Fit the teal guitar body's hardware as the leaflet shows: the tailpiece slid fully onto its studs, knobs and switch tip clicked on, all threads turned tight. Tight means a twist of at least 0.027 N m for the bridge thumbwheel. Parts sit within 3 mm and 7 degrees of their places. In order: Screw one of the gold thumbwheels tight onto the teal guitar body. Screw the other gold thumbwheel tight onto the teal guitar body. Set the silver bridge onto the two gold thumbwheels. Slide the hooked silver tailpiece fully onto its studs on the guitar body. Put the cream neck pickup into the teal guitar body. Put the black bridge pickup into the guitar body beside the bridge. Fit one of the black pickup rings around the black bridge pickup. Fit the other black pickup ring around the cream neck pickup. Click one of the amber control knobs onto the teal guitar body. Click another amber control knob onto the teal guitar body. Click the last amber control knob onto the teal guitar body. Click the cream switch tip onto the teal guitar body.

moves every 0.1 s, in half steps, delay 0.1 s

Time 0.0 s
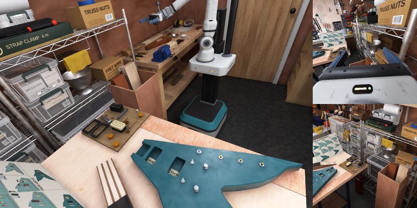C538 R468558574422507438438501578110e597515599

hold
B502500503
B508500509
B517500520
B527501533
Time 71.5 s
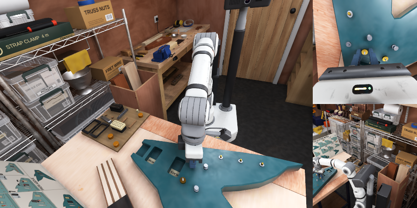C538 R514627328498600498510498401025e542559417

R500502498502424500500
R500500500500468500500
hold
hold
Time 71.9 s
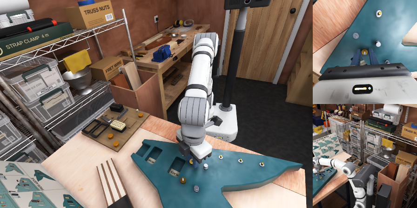C538 R514627328499600498552499415025e542559417

R500500500500500500500
hold
hold
R500500500500500500491
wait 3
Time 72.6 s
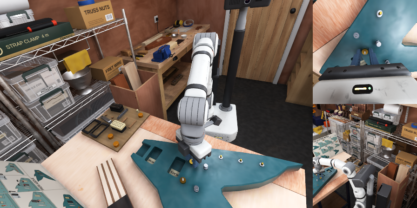C538 R514627328499600498553499415019e542559417

hold
hold
R500498500500526500496
R500498500500572500500
R500498500500608500500
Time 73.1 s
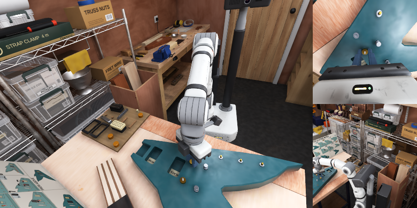C538 R514627328499600498542499409019e542559417

R500500500498622500500
R500500500498626500500
R500500500498626498500
R500500500498626498500
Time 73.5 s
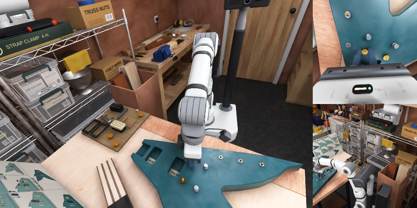C538 R514627328498600498471498404019e542559417

R500500500498624500500
R500500498498626500500
R500500498500626500500
R500500500500600498500
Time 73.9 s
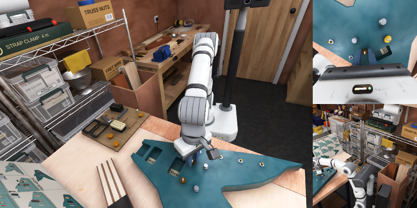C538 R514627328499600498409498459019e542559417

R498500500500554500500
hold
hold
hold
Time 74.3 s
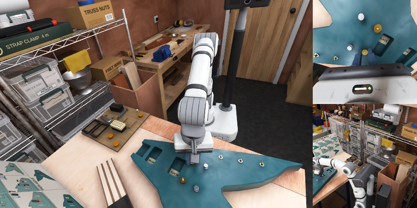C538 R514627328499600498400499504019e542559417

R500498500500500500510
R500498500500500500506
hold
R500500500
hold
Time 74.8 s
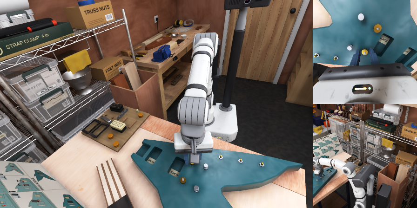C538 R514627328499600499400499504025e542559417

hold
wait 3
R500472500
R493446505
R469442532500506500500
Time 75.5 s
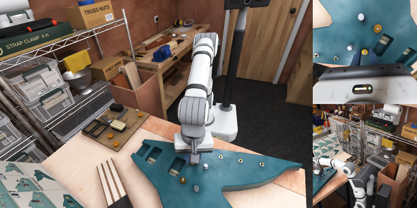C538 R514624328499600498400499504025e542559417

R442460560500512500500
R423476577500514500500
R419486581500512500500
R419494581500512500500
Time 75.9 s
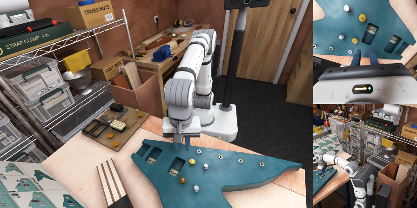C538 R505616338499600498401499510025e541557424

R419500581502512500500
R419500583502512500500
R419502581502512500500
R419502583500514500500
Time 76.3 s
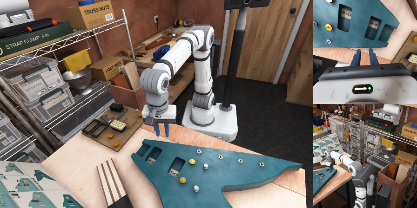C538 R489616354499600499402499518025e540556431

R419504583500514500500
R417506582502514500500
R419508581502514500500
R419508581502514500500
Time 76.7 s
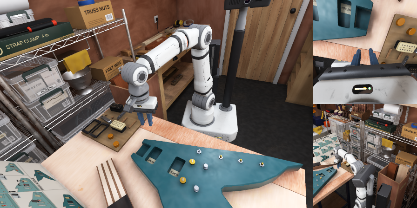C538 R470617373500600499404500529025e537555436

R419510581502514502500
R419512581502514502500
R419514581500512500500
R419514581500512500500
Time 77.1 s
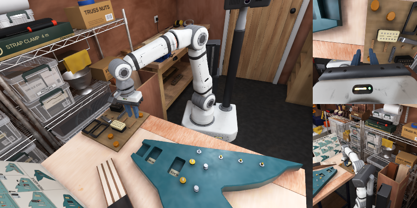C538 R454619389499600499408500538025e532556438

R421516579502512500500
R428520572502512500500
R438522561502512500500
R457522544500510500500
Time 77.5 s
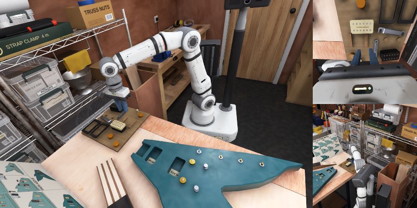C538 R439622405500600500411500546025e523558438

R476518525500506502500
R490510511
hold
hold
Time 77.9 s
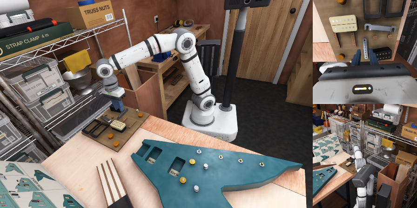C538 R434626409499600499413500549025e522559439

hold
hold
R498508498502500500500
R499516496
R499528496
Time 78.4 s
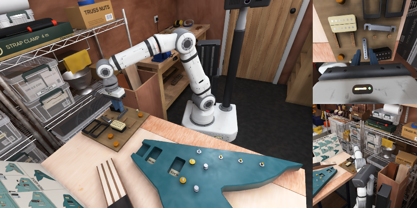C538 R434626409499600500413499549025e521559439

R500534500
R500538500
R500538500
R500526500
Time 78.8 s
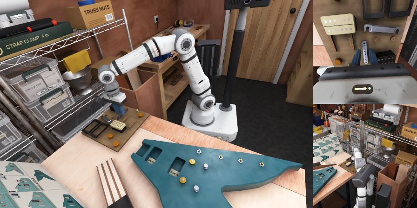C538 R434633409499600500413499549025e520559438

R500512502
hold
R500500500
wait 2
R500498500500500500475
hold
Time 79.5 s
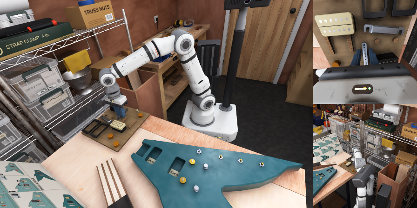C538 R434636409499600500413499549025e520559438

hold
R500500500
hold
hold
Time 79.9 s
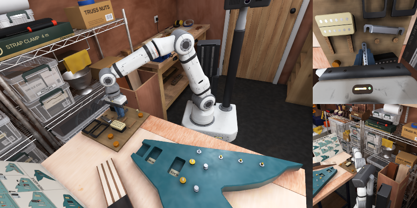C538 R434636409499600500413499549012e520559438

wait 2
R503474496500498500500
R510448487500494500500
R534436463500476500500
R556442440500454500500
R571454422500432500500
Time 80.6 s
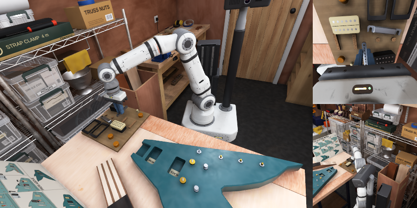C538 R437628406499600500410499543012e523559438

R573464418498416500500
R576474416498406498500
R576480415500404498500
R578482413500402498500
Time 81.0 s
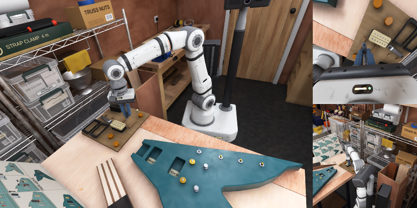C538 R453620388499600500402499482012e532556436

R578484413500402498500
R576488415498402498500
R576490415498402498500
R578492415500402498500
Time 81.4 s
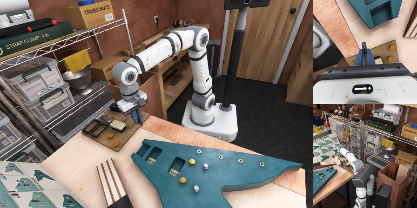C538 R466617372499600500429500430012e535556434

R578492413500402500500
R578496413498402500500
R576496415498402498500
R576498415500402498500
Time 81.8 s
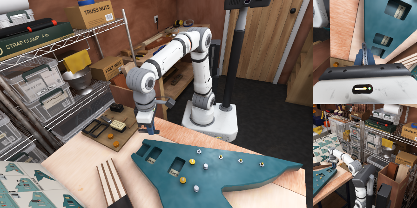C538 R484616353499600500498500400012e538557427

R578502413500402500500
R578504413498404500500
R576506416498410500500
R568512423500428498500
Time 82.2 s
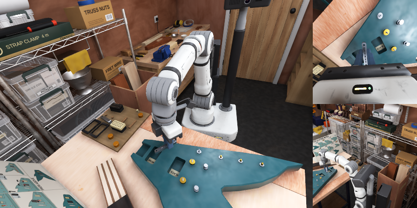C538 R497616338498600500555501416012e538559420

R561516434500448498500
R541518454498470500500
R524516473498486500500
R510510489
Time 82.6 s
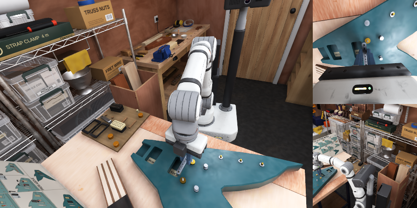C538 R509619324499600500583501444012e540562412

hold
hold
hold
hold
R502506502
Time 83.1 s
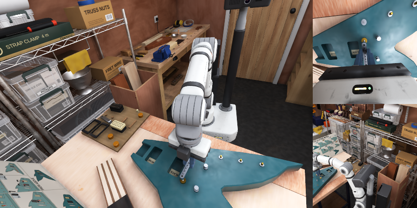C538 R511620323499600499584501445012e540562411

R503512505
R503514505
R502514502
R500518500
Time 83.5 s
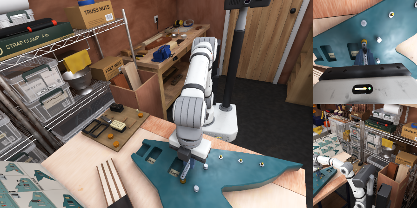C538 R511622323499600499584501445012e540562411

R500520500
R500514500
hold
hold
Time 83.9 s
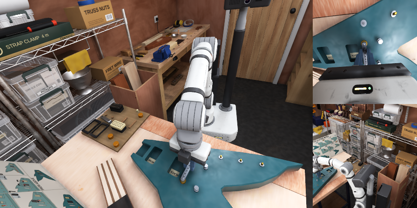C538 R511625323499600499584500445012e540562411

hold
R500502500500500500513
hold
hold
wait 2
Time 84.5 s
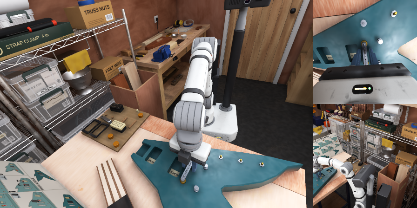C538 R511626323499600499584500445025e540562411

hold
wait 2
R495474503
R488452510500504500500
R461450532498514502500
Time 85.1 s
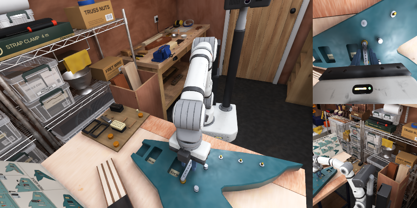C538 R511623324499600499584501445025e540562411

R433468556495526503500
R412484570493538505500
R410490573491544507500
R412494573493546509500
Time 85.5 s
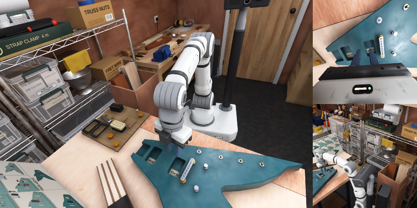C538 R497617335496600496571500430025e539559419

R412496575492548511500
R412498573494548513500
R412500573494548513500
R410500573496548514500
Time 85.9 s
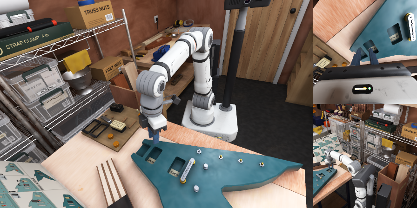C538 R477616351486599493541499409025e539556430

R410502573498548514500
R410504571498548516500
R412504571500548516500
R412504573500548514500
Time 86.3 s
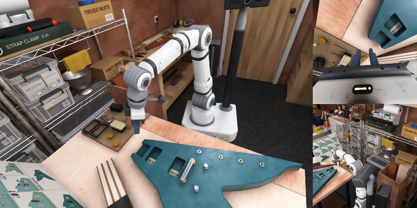C538 R460617366475597497508499400025e538556434

R412504573502546514500
R410506573502546514500
R412506573504546515500
R410510571504546515500
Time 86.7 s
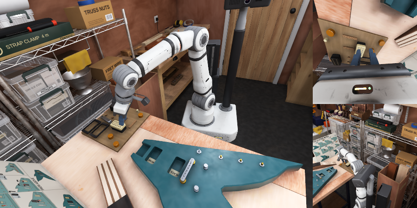C538 R442618381467594508476500403025e533557434

R412510571506544513500
R412512573506542513500
R412514571506540511500
R421516565507534509500
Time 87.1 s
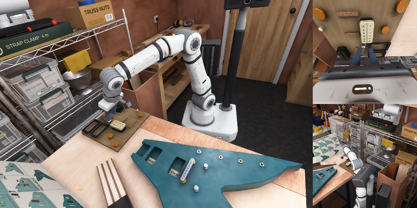C538 R426620394464591520451499413025e526558432

R433518554505526507500
R453518539503516505500
R472516524
R488510510
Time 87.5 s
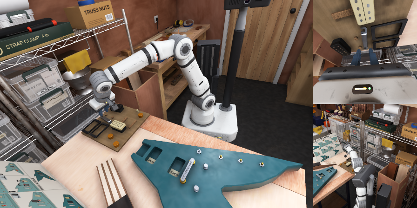C538 R414623404464589528438500422025e517562430

R495504503500500500500
R500500500
hold
hold
hold
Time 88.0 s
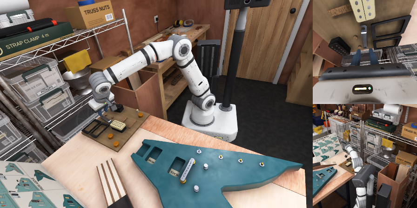C538 R413624405464589528437500422025e515562430

R500524498
R498548498
R498554498
R500542498
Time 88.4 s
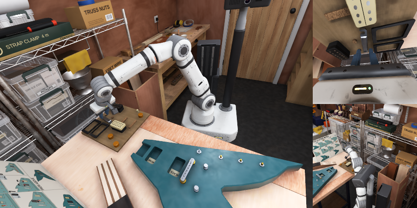C538 R413630404464589528438500422025e515563430

R502522500
R500510500
hold
R500500500
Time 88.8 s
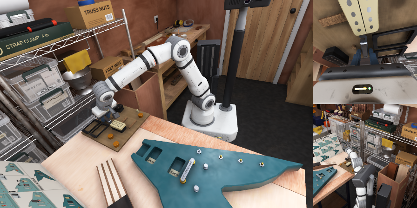C538 R413635404464589528438500422025e514563429

hold
hold
R500500500500500500475
hold
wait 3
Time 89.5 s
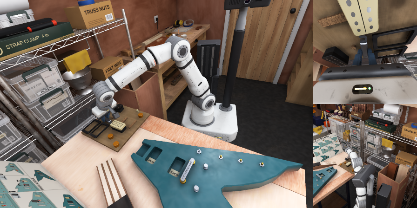C538 R413635404464589528438500422017e514563429

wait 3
R500472500
R503444496
R519426483498494502500
R540430466500488500500
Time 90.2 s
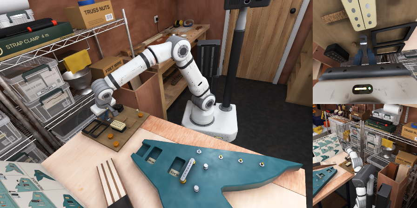C538 R413628404464589528438500422017e516562430

R563446447500480500500
R577466433500472500500
R586482426500466500500
R588486425500462500500
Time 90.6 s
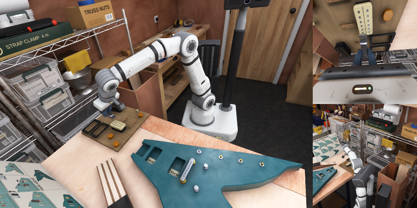C538 R426618393460589522451499413017e527558431

R586488424500462498500
R586488426500460498500
R586490424500460498500
R588492425498458500500
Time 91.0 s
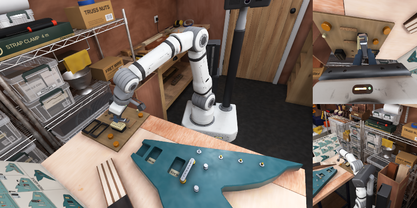C538 R444616377455589511476500403017e537556434

R586492424498458500500
R586492424500458498500
R586494424500458498500
R588496425500458498500
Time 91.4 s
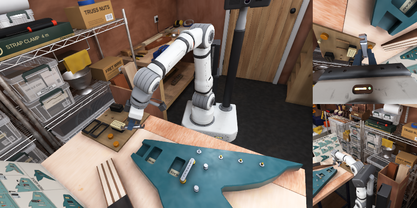C538 R461615362454589498505500400017e543555437

R588496425498456500500
R586496424498456500500
R586500424500458500500
R586500424500458498500
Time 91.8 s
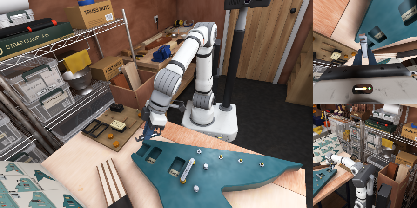C538 R477614349456589486531500405017e546554438

R587500422500458498500
R586502424498458500500
R586504424498458500500
R586506424500460500500
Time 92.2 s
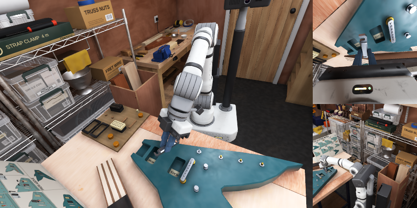C538 R496614332463589473560501420017e547555434

R587508422500460498500
R585514424500462498500
R577518435498470500500
R565522445498478500500
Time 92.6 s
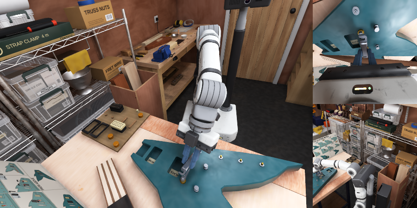C538 R513616316472589465579501439017e548556426

R544524462500486500500
R524522477
R509514491
hold
